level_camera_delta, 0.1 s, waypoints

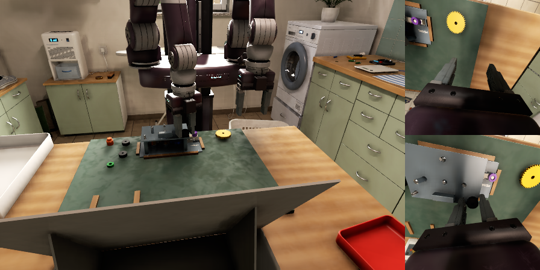R -52 357 655, 0 100 0, 87 0 50, 32. L 154 297 682, -2 100 0, 99 2 16, 70. Base. Camera 444, 0 49 87, 100 -1 0

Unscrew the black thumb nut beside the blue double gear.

R500500500500580500500 L500501500 B501500500
